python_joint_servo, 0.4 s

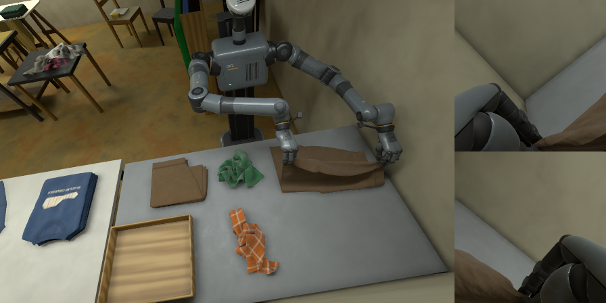R joints 90 27 -71 79 -140 75 -104, 650 104 206, 30 -1 -95, 95 0 30, 0, tips 17 35 124, 24 50 125, 6 51 124, -13 48 121. L joints 27 60 -12 77 58 -44 5, 705 514 136, 31 1 -95, -95 0 -31, 1, tips 16 -33 124, 24 -51 125, 6 -52 126, -13 -48 121. Torso joints 613. Base. Camera 1093 -157 999, -57 0 -82, 14 98 -10
right.servo_j([1.569, 0.478, -1.237, 1.387, -2.443, 1.316, -1.823])
right.gripper.move(0.000)
right.move_thumb(0.017, 0.035, 0.124)
right.move_index(0.024, 0.050, 0.125)
right.move_middle(0.006, 0.051, 0.124)
right.move_ring(-0.013, 0.048, 0.121)
left.servo_j([0.474, 1.052, -0.215, 1.352, 1.005, -0.775, 0.080])
left.gripper.move(0.001)
left.move_thumb(0.016, -0.033, 0.124)
left.move_index(0.024, -0.051, 0.125)
left.move_middle(0.006, -0.052, 0.126)
left.move_ring(-0.013, -0.048, 0.121)
torso.move(0.613)
base.move(0.000, 0.000, 0.000)

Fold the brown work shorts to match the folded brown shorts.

right.servo_j([1.565, 0.456, -1.224, 1.359, -2.448, 1.307, -1.846])
right.move_thumb(0.022, 0.072, 0.106)
right.move_index(0.022, 0.028, 0.114)
right.move_middle(0.006, 0.040, 0.118)
left.servo_j([0.465, 1.059, -0.206, 1.347, 1.007, -0.772, 0.084])
left.gripper.move(0.000)
left.move_thumb(0.022, -0.073, 0.105)
left.move_index(0.022, -0.028, 0.114)
left.move_middle(0.006, -0.039, 0.119)
left.move_ring(-0.012, -0.048, 0.121)
base.move(-0.003, 0.000, -0.005)
